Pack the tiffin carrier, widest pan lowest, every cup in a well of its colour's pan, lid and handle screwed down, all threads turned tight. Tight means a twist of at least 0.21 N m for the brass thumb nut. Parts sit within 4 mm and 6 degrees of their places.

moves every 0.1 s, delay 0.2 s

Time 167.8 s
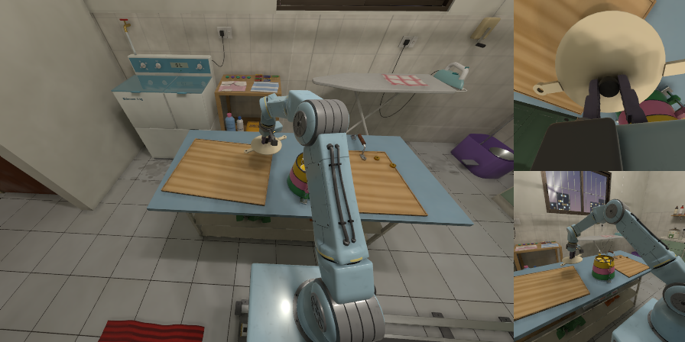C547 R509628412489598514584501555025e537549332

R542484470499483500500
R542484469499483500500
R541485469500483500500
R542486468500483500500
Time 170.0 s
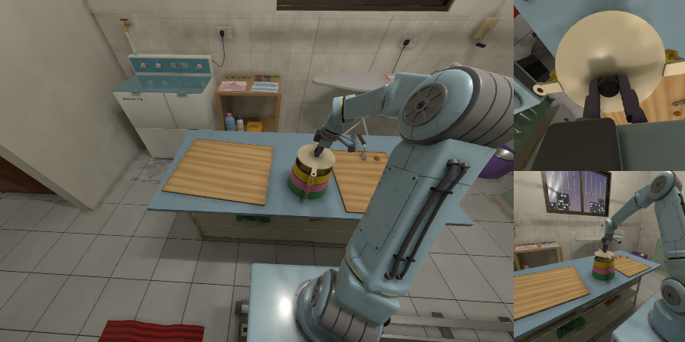C547 R559616377483598504530501596025e569528302

R500516500
R500513500
R500509500
R500505500
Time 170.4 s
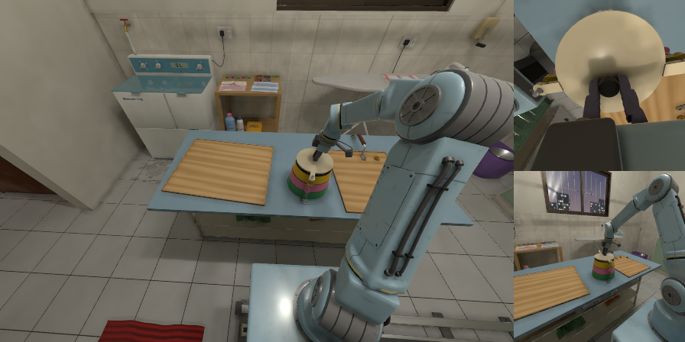C547 R559622377483598504530501596025e570529305

R500503500
hold
hold
R500500500500500500500
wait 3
R500500500500500500510
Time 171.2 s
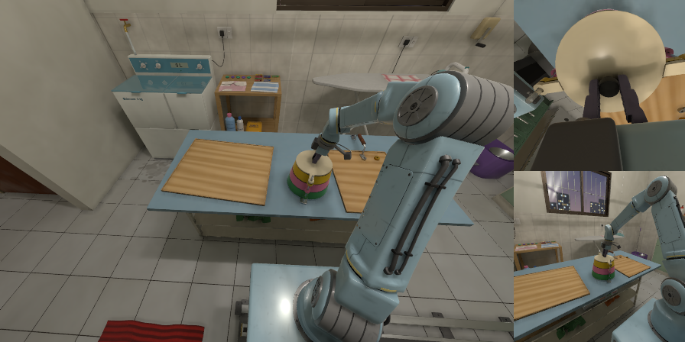C547 R559624377483598505530501595025e570530305

hold
hold
hold
hold
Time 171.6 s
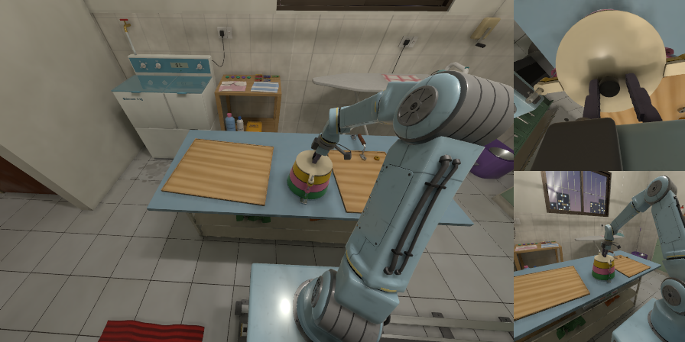C547 R559624377483598505530501595035e570530305

hold
R501493499
R502486498500501500500
R503481499501505500500
R503480503502510501500
R502485508503514502500
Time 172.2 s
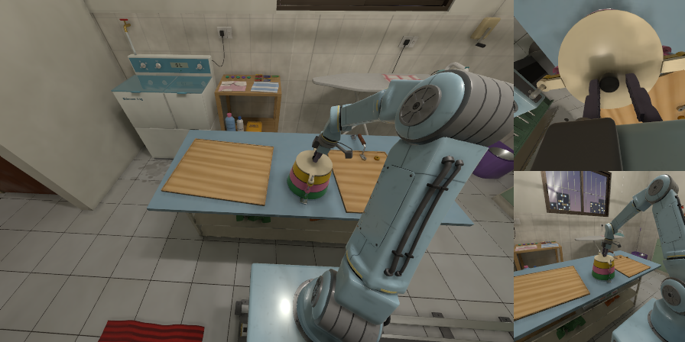C547 R559621376483598505530501595035e570529304

R501491513504517502500
R500497516504518502500
R500499516503518502500
R500500517503518503500
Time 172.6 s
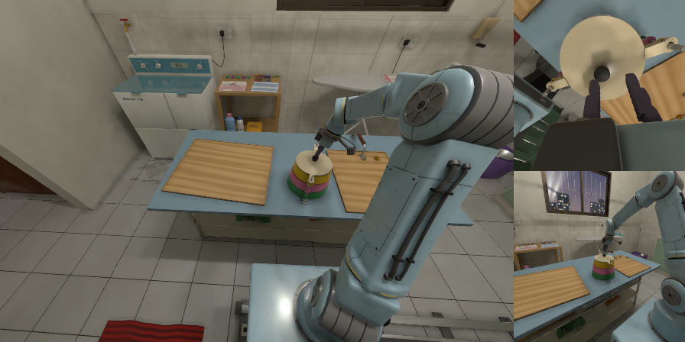C547 R560615379482598512549498587035e568527301

R500501518504518503500
R500501518504517502500
R501501517504516502500
R501500513503512501500
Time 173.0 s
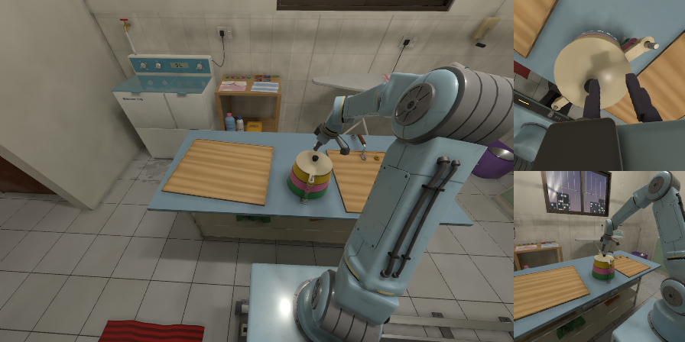C547 R560615387483596522570496571035e566528303

R501499508502508501500
R500499504501504500500
hold
R500500500500500500500
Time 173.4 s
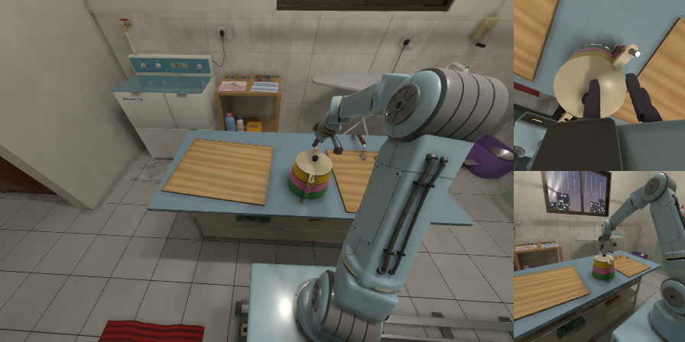C547 R560615393486595529582495556035e565528305

hold
hold
B500494500
B500485500
B500473500
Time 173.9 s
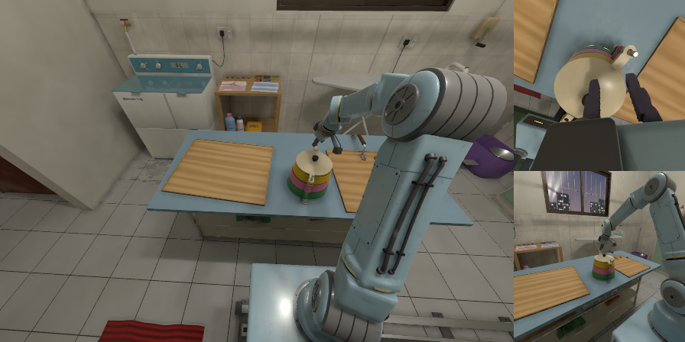C547 R561615393486595529583495555035e564528305

B500463500
B499455500
B499448499
B500441499
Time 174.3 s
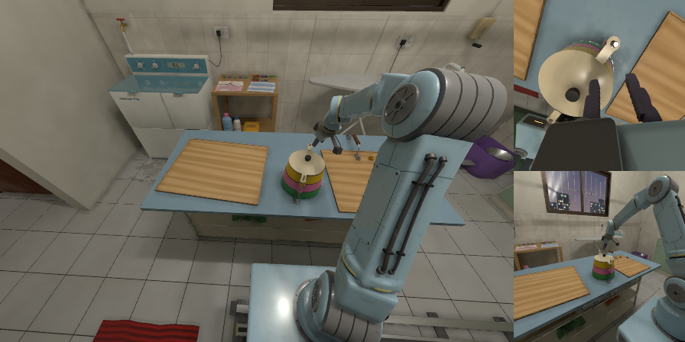C547 R561615393486595529583495555035e565528305

B500438500
B499436500
B499437500
B500437500
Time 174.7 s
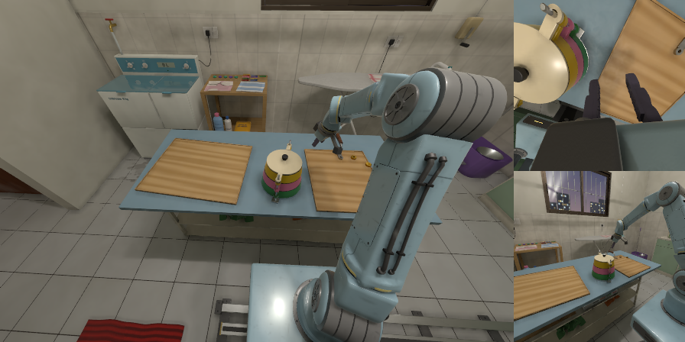C547 R561615393486595529583495555035e564528305

B500441500
B499447499
B499454499
B500462500
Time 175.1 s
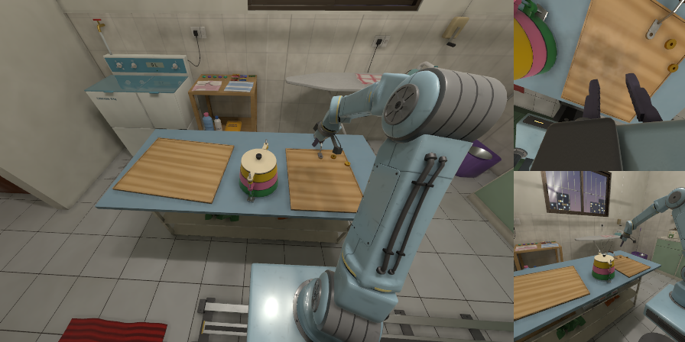C547 R560615393486595529583495555035e564529305

B500472500
B500483500
hold
hold
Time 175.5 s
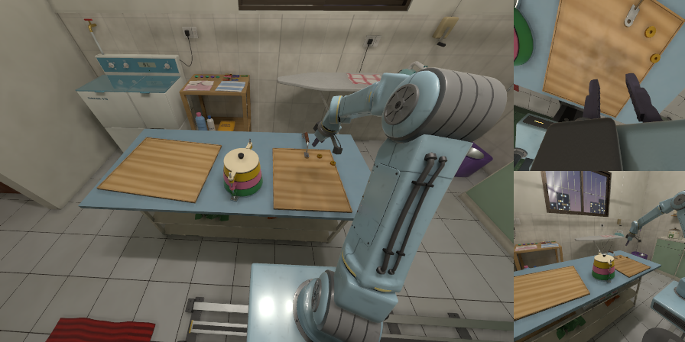C547 R560615393486595529583495555035e564529305

hold
hold
hold
hold
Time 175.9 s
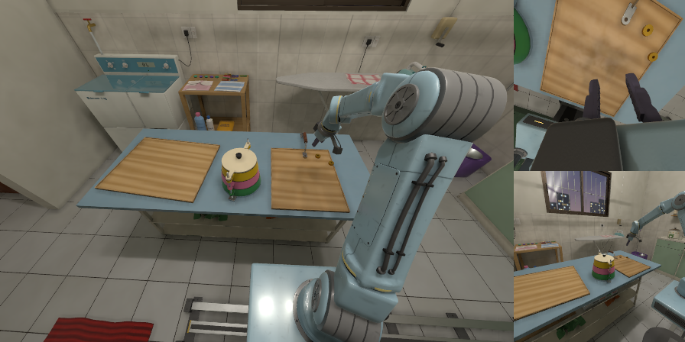C547 R560615393486595529583495555035e564528305

R501501508500502500500
R501503518501504501500
R502511532502507501500
R504517542502511502500
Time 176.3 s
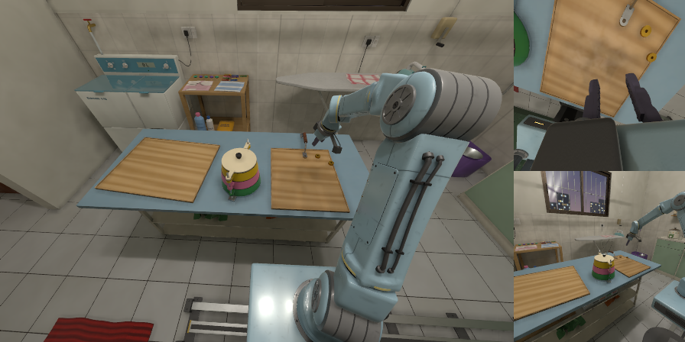C547 R561615395486594530584495554035e564529306

R504522548502512502500
R504523550502512502500
R504523550503513502500
R505524550503514502497
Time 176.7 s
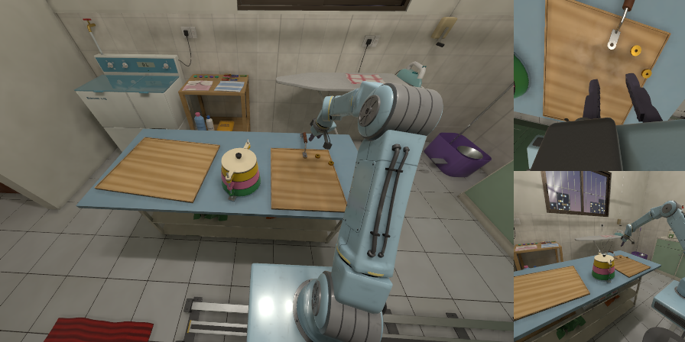C547 R562623413489593534592497540035e564539320

R505524550504516502500
R505524550505519502500
R505525547505521501500
R505526541505520501500
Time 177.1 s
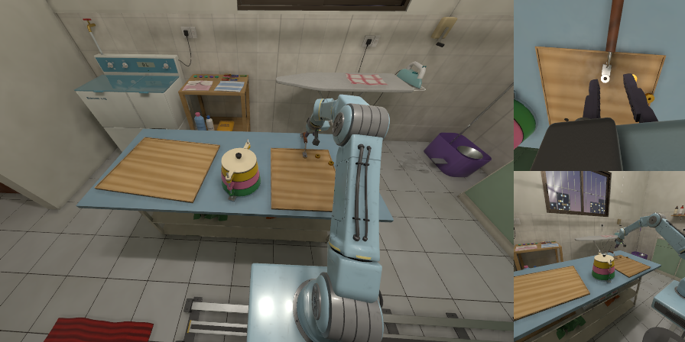C547 R564633435494591540598499518032e561556336

R504523529504515501500
R503516515503509501500
R502509507502505500500
R500505503
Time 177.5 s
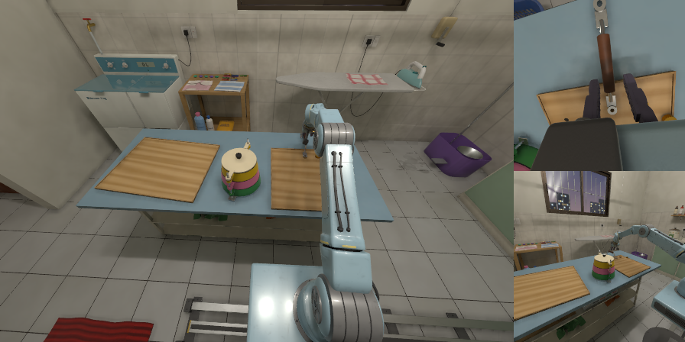C547 R565643450503589545600500493032e556575348

R500501501
hold
hold
hold
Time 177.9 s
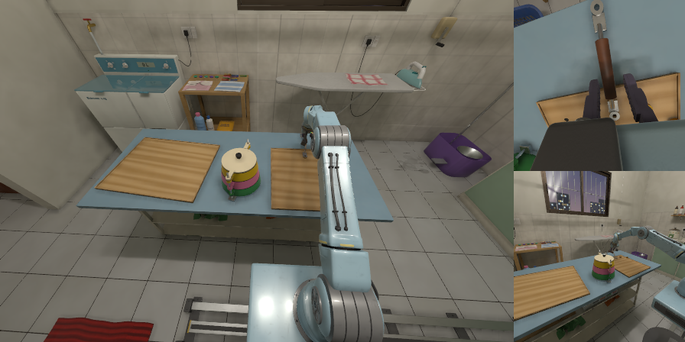C547 R565645451504589546600500491032e555578350

R500500500
hold
hold
R499500500
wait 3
R500505502
R500510505
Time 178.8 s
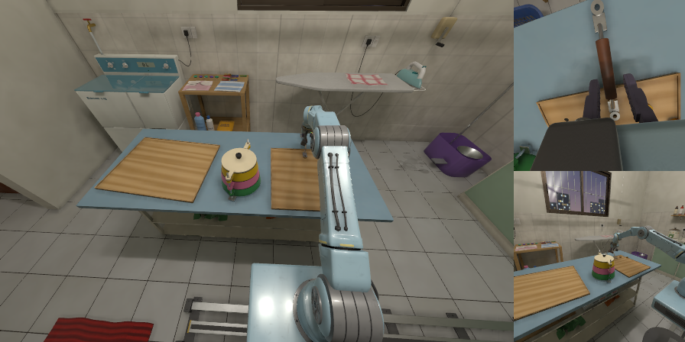C547 R565645451504589546600500491032e555578350

R500515508
R501517509
R501514507
R502509504
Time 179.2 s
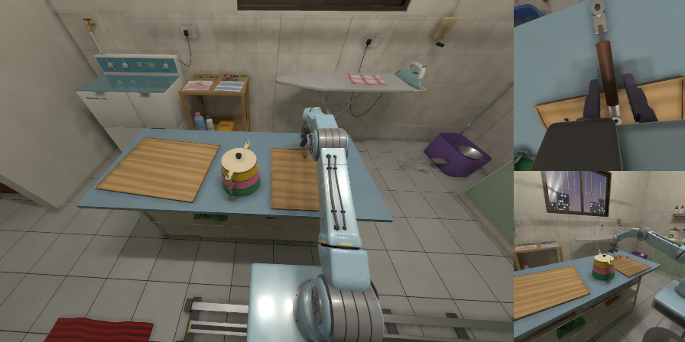C547 R565649453504589546600500491032e555582351

R501504502
R501502502
R500501501
hold
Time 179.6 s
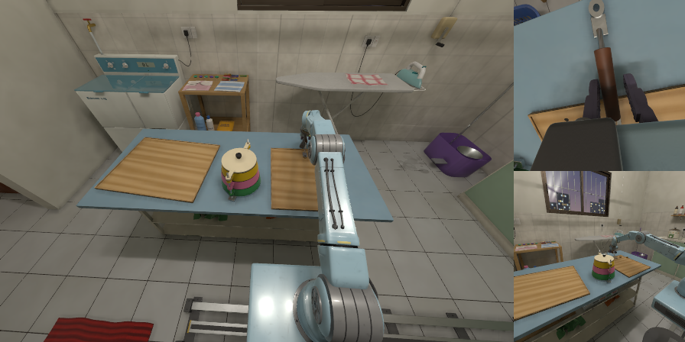C547 R566653456504589546600500491032e555588353

R500500500500500500468
hold
hold
hold
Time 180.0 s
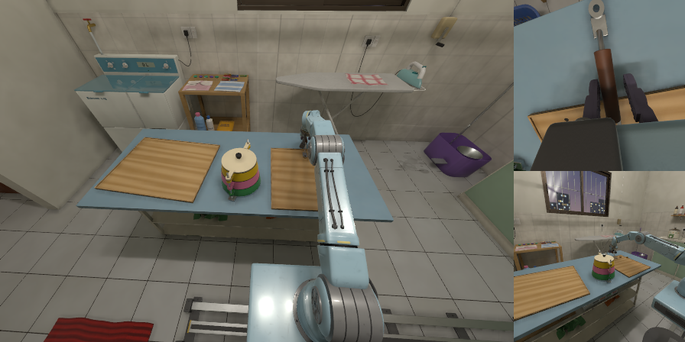C547 R566654456504589546600500491031e555589353

hold
hold
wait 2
R499492500
R499483499
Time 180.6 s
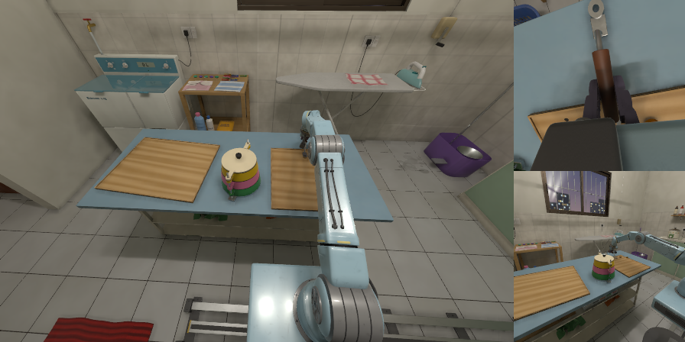C547 R566654456504589546600500491019e555589353

R495468496
R489459491500501500500
R480457483501502500500
R472464477501503500500
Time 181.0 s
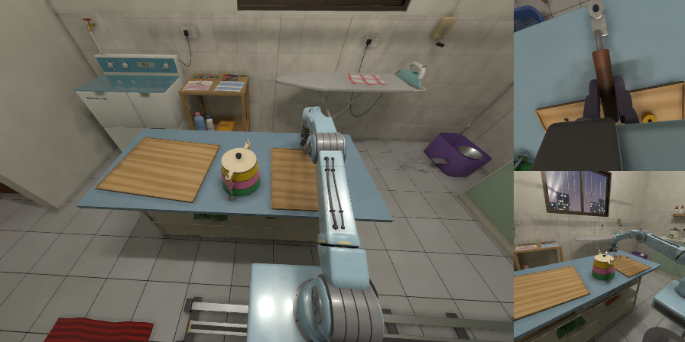C548 R565647455504589546600500491019e555584352

R465470473
R463475470500502501500
R462480469500502501500
R460483468500502500500
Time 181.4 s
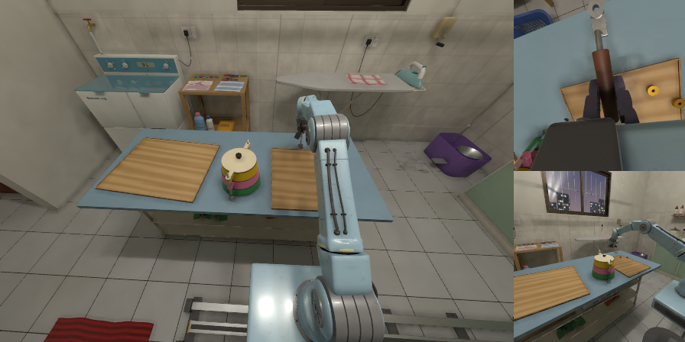C547 R554630446506588547599500488019e546564343

R460486468500502500500
R460486468500502500500
R460485468500502500500
R459486468500503500500
